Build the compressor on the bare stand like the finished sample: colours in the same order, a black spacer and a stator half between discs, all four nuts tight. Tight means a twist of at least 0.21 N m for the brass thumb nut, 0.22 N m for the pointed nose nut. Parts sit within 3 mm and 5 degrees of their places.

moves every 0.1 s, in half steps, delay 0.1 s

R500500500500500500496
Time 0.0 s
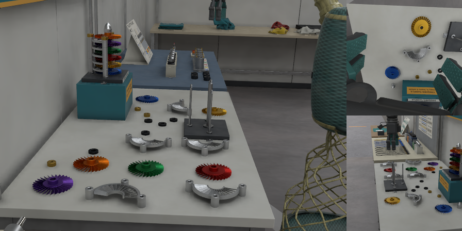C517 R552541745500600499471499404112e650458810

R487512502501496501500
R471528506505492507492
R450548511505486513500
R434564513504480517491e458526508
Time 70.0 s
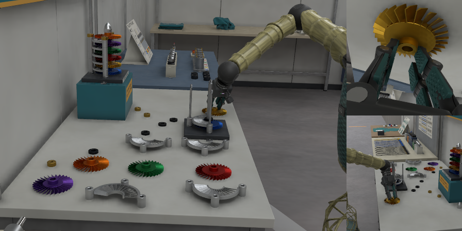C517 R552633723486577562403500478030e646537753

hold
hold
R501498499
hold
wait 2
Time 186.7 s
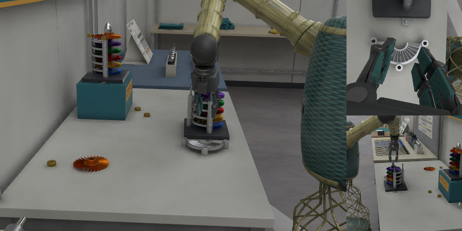C517 R532605603510593535596500472040e551501688

R497588468506476500500e445544436
R498576485501488501500e461540462
R500554494499496501500e478530483
R501528501e491518498
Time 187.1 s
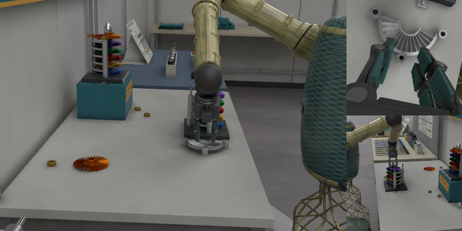C517 R531624594504591541600500491040e539509673

hold
R500500500
hold
hold
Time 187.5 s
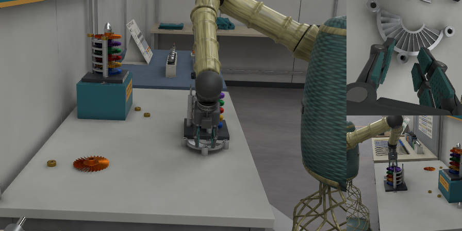C517 R531627594503591541600500491040e538511673

R501512499
R500524497
R499528499
R499522499500502500500
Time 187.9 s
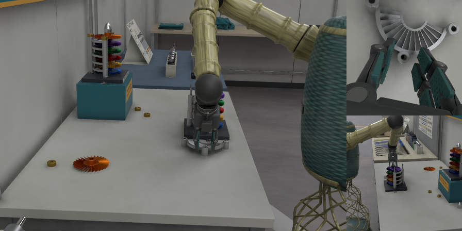C517 R531631594504591540600500491040e537513672

R501514499
hold
R500500500
R500498500500500500460
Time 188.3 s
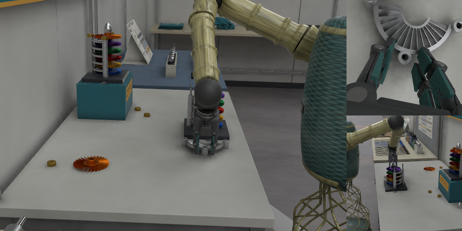C517 R531633594504591540600500490040e535514670

hold
hold
hold
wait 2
R500482500e505494507
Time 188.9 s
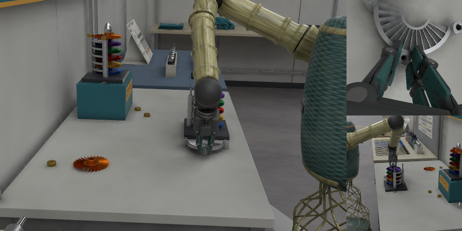C517 R531633594504591540600500490019e535514670

R500464500e512484511
R500456500e516476509
R501462499e513478506
R500478500
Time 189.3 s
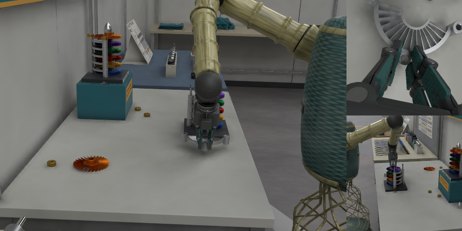C517 R531627594504592540600500490019e538511672

R500494500
hold
hold
R500472500
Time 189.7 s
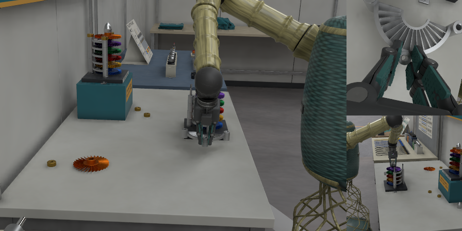C517 R531624594504591540600500490019e538510673

R500444503e522468512
R498418509501508501500e534458525
R495406517500518500500e544454535
R489402533501530499500e552454547
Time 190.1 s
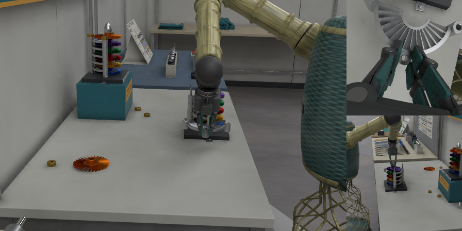C517 R531616595504591540599500490019e543504676

R487406547501540499500e555460555
R483416560503548500500e557468562
R482428570503554500500
R484436577503556500500
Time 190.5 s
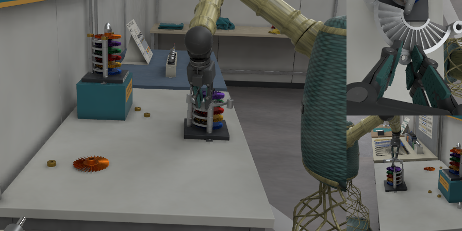C517 R528594605516592537592500461019e555495688

R487438580501556499500e566484568
R490438583500556500500e567492569
R491440584501554501500e570492566
R494440587503554500500e571492562
